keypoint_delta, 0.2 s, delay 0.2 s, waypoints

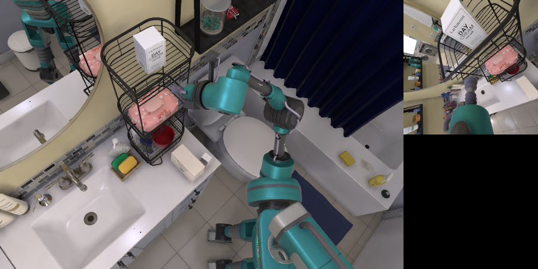R -3 626 406, -65 59 48, 76 51 41, 40. Camera 1288, 10 91 40, 99 -11 0

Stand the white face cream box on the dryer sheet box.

R494480504502483518500493505
